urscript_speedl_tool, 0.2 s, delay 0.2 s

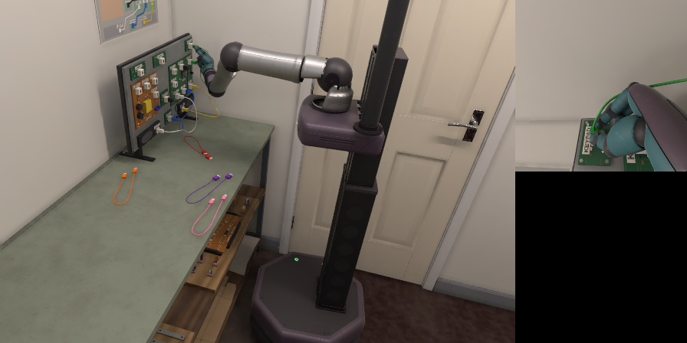R -244 469 1768, -68 -67 31, 20 24 95, 0, tips 13 34 125, 17 51 126, 6 45 63, -10 43 56, -22 42 51. Base. Camera 1667, 4 53 85, 100 -7 0

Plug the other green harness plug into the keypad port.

speedl(in_tool([0.024, 0.003, -0.026, 0.00, 0.00, 0.00]), a=5)
rq_move(255)
set_thumb([0.000, 0.000, 0.000])
set_index([0.000, 0.000, 0.000])
set_middle([0.000, 0.000, 0.000])
set_ring([0.000, 0.000, 0.000])
set_little([0.000, 0.000, 0.000])
set_base([0.001, 0.000, 0.01])
